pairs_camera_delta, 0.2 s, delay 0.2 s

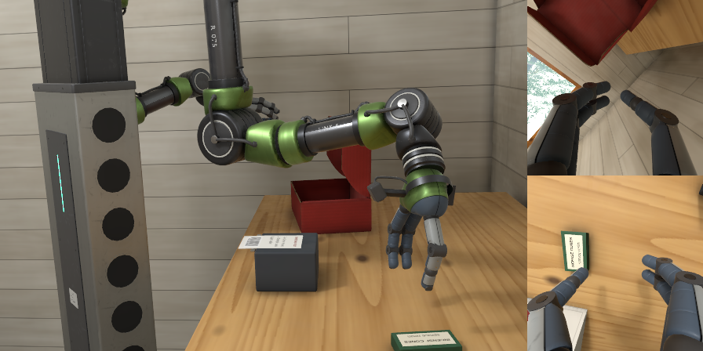R 227 141 876, -10 98 15, -19 -17 97, 75, tips 0 -47 145, 12 45 147, -12 46 147. L 24 -164 1618, 97 23 0, -11 45 89, 14, tips 0 16 146, 12 -15 147, -12 -15 146. Base. Camera 1187, -4 -98 -19

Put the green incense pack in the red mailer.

R: position x=+3 y=+27 z=-81 rotation rx=+2.2 ry=+10.4 rz=-5.8 grip=+1 thumb thumb_x=+0 thumb_y=+0 thumb_z=+0 index index_x=+0 index_y=+0 index_z=+0 middle middle_x=+0 middle_y=+0 middle_z=+0 | L: position x=+0 y=+0 z=+0 rotation rx=+0.0 ry=-0.1 rz=+0.0 grip=+1 thumb thumb_x=+0 thumb_y=+0 thumb_z=+0 index index_x=+0 index_y=+0 index_z=+0 middle middle_x=+0 middle_y=-1 middle_z=+1 | base forward=+0 left=+0 turn_left=+0.0
